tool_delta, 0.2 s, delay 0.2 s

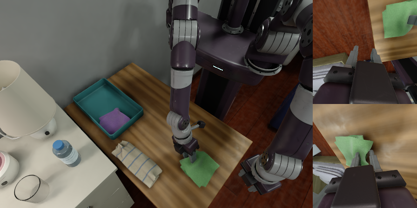R 125 764 293, 27 93 -24, -64 36 68, 29. L 289 649 167, 6 100 8, -38 -5 92, 40. Base. Camera 790, -2 80 60, 100 2 0

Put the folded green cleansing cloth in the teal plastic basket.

R498500497522498501500 L500500500 B500500500
